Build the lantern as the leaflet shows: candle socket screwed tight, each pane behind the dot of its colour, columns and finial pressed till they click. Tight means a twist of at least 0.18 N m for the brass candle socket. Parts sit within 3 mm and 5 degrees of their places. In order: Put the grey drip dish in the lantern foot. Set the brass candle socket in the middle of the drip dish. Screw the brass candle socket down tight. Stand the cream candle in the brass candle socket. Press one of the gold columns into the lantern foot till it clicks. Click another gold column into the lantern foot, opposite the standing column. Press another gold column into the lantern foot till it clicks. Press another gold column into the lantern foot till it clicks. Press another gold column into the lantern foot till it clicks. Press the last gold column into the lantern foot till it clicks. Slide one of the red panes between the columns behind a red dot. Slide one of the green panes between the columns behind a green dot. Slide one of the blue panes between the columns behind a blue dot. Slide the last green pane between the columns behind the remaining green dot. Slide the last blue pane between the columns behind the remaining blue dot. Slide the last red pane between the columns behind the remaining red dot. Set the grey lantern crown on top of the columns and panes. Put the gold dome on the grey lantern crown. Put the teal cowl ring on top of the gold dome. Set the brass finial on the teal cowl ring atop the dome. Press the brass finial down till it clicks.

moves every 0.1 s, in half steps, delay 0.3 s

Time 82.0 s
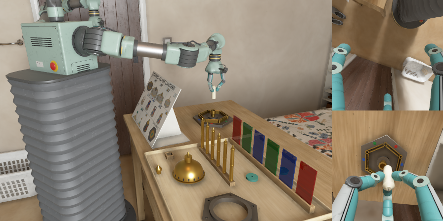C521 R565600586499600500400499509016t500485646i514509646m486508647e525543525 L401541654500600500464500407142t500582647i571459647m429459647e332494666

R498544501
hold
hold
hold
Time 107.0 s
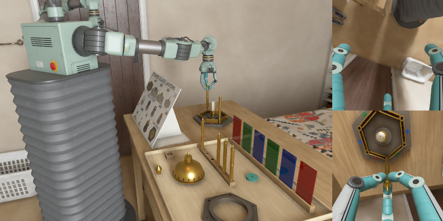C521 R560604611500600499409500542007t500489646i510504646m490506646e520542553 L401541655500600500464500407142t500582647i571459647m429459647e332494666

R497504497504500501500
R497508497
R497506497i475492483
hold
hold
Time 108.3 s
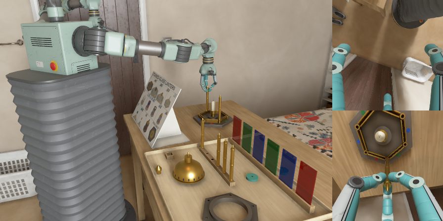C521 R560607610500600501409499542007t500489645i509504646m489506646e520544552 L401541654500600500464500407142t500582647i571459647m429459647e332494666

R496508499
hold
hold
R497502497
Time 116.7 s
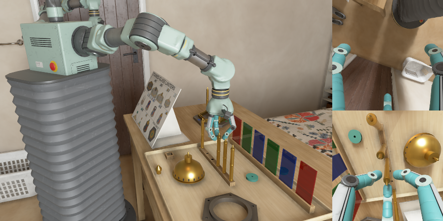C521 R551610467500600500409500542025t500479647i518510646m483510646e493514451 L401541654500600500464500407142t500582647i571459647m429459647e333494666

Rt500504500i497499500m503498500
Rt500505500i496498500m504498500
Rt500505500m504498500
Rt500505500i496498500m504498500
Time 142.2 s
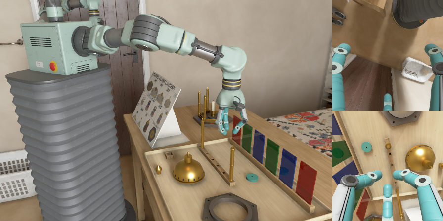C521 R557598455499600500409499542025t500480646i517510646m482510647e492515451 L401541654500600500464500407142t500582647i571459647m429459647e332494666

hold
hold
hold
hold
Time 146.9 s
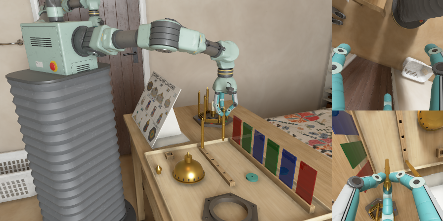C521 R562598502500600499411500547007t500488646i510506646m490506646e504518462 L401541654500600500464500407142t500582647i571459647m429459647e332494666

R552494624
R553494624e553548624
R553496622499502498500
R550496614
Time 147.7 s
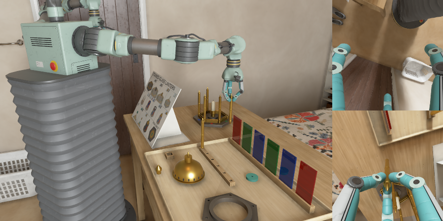C521 R580598545499600500413499549007t500488646i509506646m490505646e524535502 L401541654500600500464500407142t500582647i571459647m429459647e332494666

hold
hold
hold
hold
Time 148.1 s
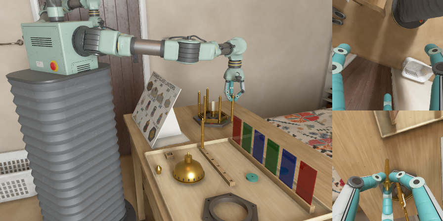C521 R582601549499600499413500550007t500488646i509506646m490505646e525537507 L401541654500600500464500407142t500582647i571459647m429459647e332494666

hold
B500500501
B499496510
B496489527
R497496499 B493482546
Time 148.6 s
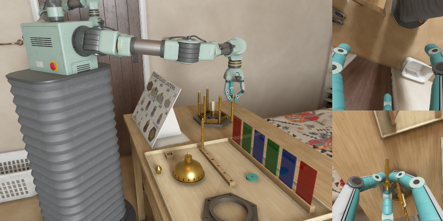C521 R582601549500600499413500550007t500488646i509506646m490505646e525537507 L401541654500600500464500407142t500582647i571459647m429459647e332494666

B492477559
B492474565
B492475562
B493479552
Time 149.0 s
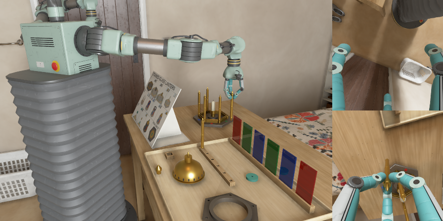C521 R583600559500600499410500544007t500488646i509506646m490505646e529537513 L396541653500600499471499404142t500582647i571459647m429459647e327494659

B495486535
B498494516
hold
hold
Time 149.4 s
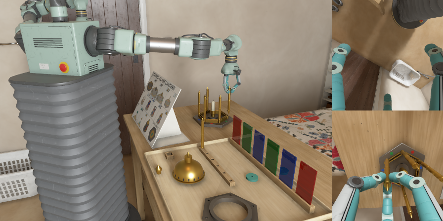C521 R585601584499600500404500528007t500488646i509506646m490505646e539537531 L385540644500600500487500401142t500582647i571459647m429459647e315494640

hold
hold
hold
hold
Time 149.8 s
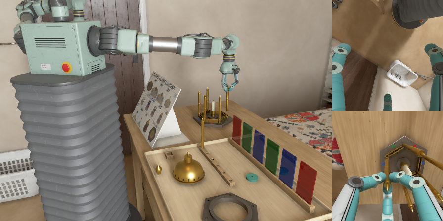C521 R584600589500600499403500525007t500488646i509506646m490505646e540537534 L381541644500600500490500400142t500582647i571459647m429459647e312494636

hold
hold
hold
R496494495
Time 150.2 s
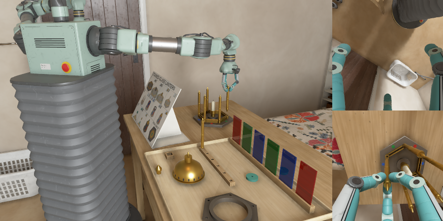C521 R584601588500600499403500526007t500488646i509506646m490505646e540537533 L383541643500600500490500401142t500582647i571459647m429459647e313494637

R498496492
R500508492
R498518494
R497518497
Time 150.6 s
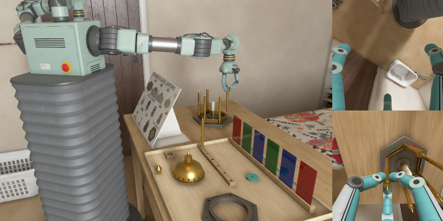C521 R584600588500600499403500525007t500488646i509506646m490505646e540537533 L382541644500600500490500401142t500582647i571459647m429459647e313494637

hold
hold
hold
L497498497
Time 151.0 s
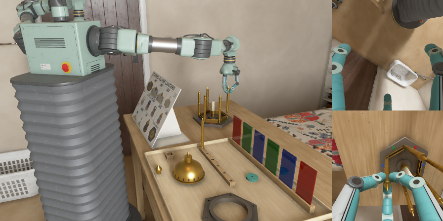C521 R584603587500600499403500525007t500488646i509506646m490505646e540538533 L382541643500600500490500401142t500582647i571459647m429459647e313494637

Rt500520488i477485483
R497500497
R499504496
R499508496502502499500
R497510499
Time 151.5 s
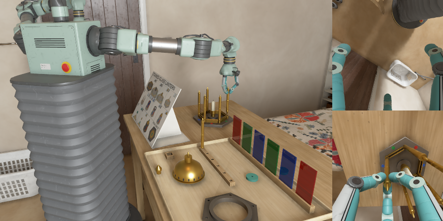C521 R584603587500600499403500525007t500488646i510505646m490505646e540538533 L382541643500600500490500401142t500582647i571459647m429459647e313494637

R497508499
R497504499500500500500
hold
hold
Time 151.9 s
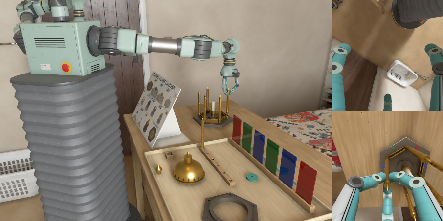C521 R584605587500600500404500526007t500488646i510505646m490505646e540538533 L382541643500600500490500401142t500582647i571459647m429459647e313494637

hold
R495498497
R495500497
R494506495500498500500
R497510497
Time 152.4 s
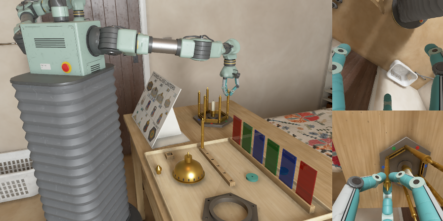C521 R585606587500600500403500526007t500488646i510505646m490505646e540539533 L382541643500600500490500401142t500582647i571459647m429459647e313494637

R497514497
R497514499
R496512499
R496508499
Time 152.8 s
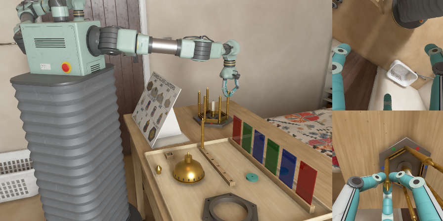C521 R584608587500600500403500525007t500488646i510505646m490505646e539539533 L382541643500600500490500401142t500582647i571459647m429459647e313494637

hold
hold
R495502497
R495498497
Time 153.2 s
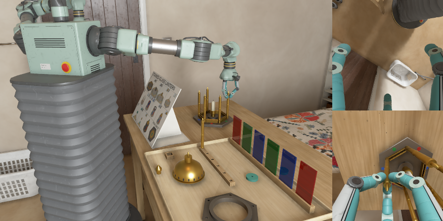C521 R585610587500600500403500525007t500488646i509505646m490505646e539540533 L382541643500600500490500401142t500582647i571459647m429459647e313494637

R495494497
R495492497
hold
hold
hold
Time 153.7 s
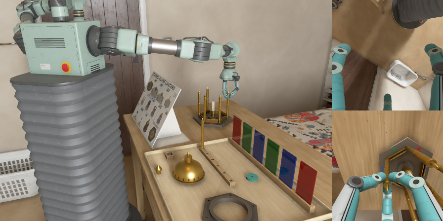C521 R585610587500600500403500525007t500488646i509505646m490505646e539540533 L382541643500600500490500401142t500582647i571459647m429459647e313494637

R495494497t500511494i488493492m512491492
Rt500501500i499500500m501500500
R495496497t500499500i501501500m499501500
Rt500498500i502501500m498501500
Rt500497499i503502499m498502499
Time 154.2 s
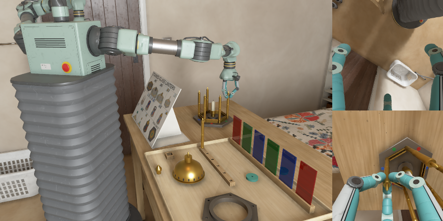C521 R584609587500600500403500525008t500487646i510505646m489505646e539540533 L382541643500600500490500401142t500582647i571459647m429459647e313494637

Rt500495499i506503500m495504499
Rt500494500i506503501m495504500
Rt500497501i504503501
R497486499
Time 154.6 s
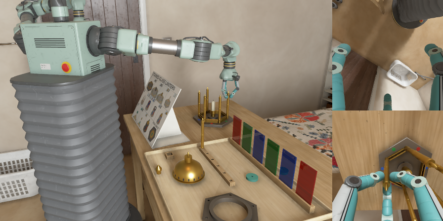C521 R584609587499600500403500525016t500483646i513507646m486507646e539540533 L382541643500600500490500401142t500582647i571459647m429459647e313494637

R497468499i501501500
R497448499
R497436497
R488432481
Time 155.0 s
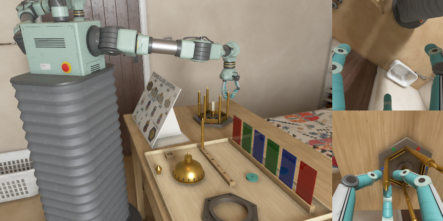C521 R584609587499600500403500525024t500480647i517510647m482510646e539540533 L382541643500600500490500401142t500582647i571459647m429459647e313494637

R473432454
R456446421
R444468394
R434490378
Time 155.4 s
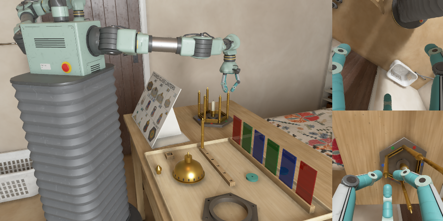C521 R584599586500600500403500525025t500480647i517510646m482510646e540536531 L382541643500600500490500401142t500582647i571459647m429459647e313494637

R431502373
R429504373
R429504373
R429504373e455444384
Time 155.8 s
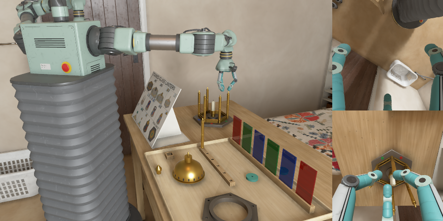C521 R574595567500600500403500525025t500480647i517510646m482510646e539528505 L382541643500600500490500401142t500582647i571459647m429459647e313494637

R430504371e449450390
R430504371
R430506371
R431506373500500500500
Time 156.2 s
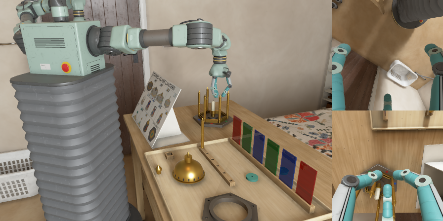C521 R562596546500600500403500525025t500480647i517510646m482510646e532519484 L382541643500600500490500401142t500582647i571459647m429459647e313494637

R431504373
R431504375e418468413
R432506377
R441512393
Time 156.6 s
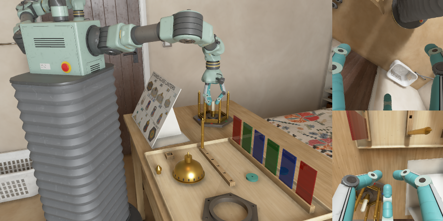C521 R553597527500600500403500525025t500480647i517510646m482510646e523513471 L382541643500600500490500401142t500582647i571459647m429459647e313494637

R455520418
R472520450
R484514476
hold
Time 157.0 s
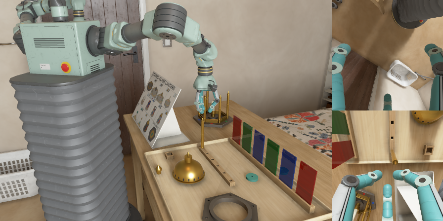C521 R542599506500600500403500525025t500480647i517510646m482510646e506507455 L382541643500600500490500401142t500582647i571459647m429459647e313494637

hold
hold
hold
R499512496
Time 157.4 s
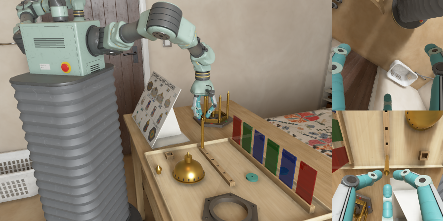C521 R540601503500600500403500525025t500480647i517510646m482510646e505507454 L382541643500600500490500401142t500582647i571459647m429459647e313494637

R501528497500502500500
R501544497
R500546500
R499538498e511528503
